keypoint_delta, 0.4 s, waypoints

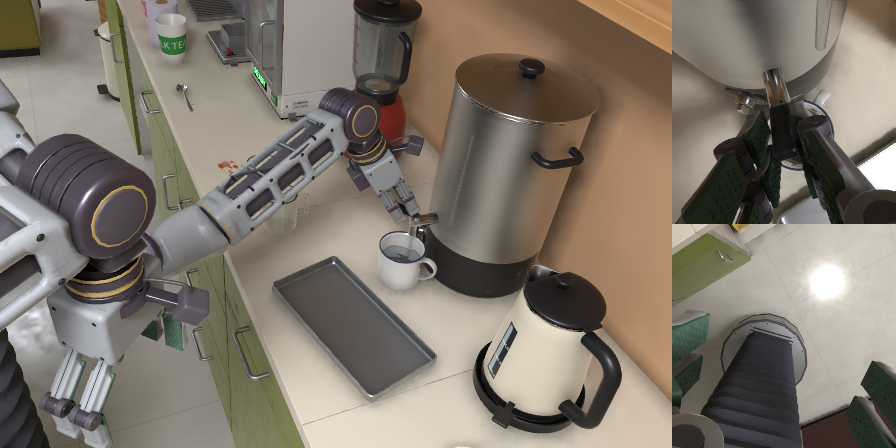R -161 530 376, 0 100 0, -37 0 -93, 112. L 170 698 900, 49 86 16, 32 0 -95, 18. Camera 873, 5 64 77, 100 -8 0

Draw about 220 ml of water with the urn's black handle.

R500500500 L528488509497501503500501494
